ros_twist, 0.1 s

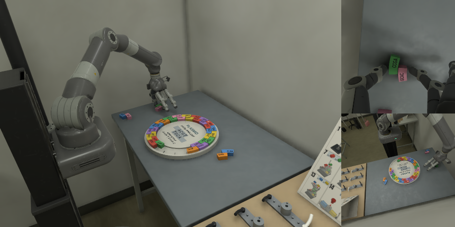R 572 452 29, 1 -3 -100, 18 -98 3, 57, tips 0 -41 176, 30 124 157, 0 39 178, -30 124 157. Base. Camera 25 -889 720, 37 80 -47, 88 -46 -9

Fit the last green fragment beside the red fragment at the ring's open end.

twist: {linear: {x: 0.000, y: 0.000, z: 0.000}, angular: {x: 0.00, y: 0.00, z: 0.00}}
gripper: {position: 0.049}
thumb: {thumb_x: 0.000, thumb_y: 0.014, thumb_z: 0.000}
index: {index_x: 0.000, index_y: 0.000, index_z: 0.000}
middle: {middle_x: 0.000, middle_y: -0.015, middle_z: 0.000}
ring: {ring_x: 0.000, ring_y: 0.000, ring_z: 0.000}
cmd_vel: {linear: {x: 0.000, y: 0.000}, angular: {z: 0.00}}
